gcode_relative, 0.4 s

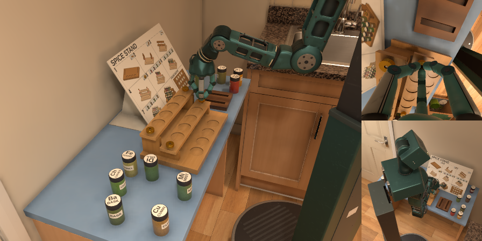R 348 266 97, 0 0 -100, -90 -43 0, 8, tips 0 -12 152, 11 6 152, -10 6 152. Base. Camera -497 797 680, 73 -38 -57, -48 -88 -3

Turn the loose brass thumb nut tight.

G91 G1 X-0.3 Y-0.4 Z-1.3 A-0.4 B-0.3 C-45.2 S8.0
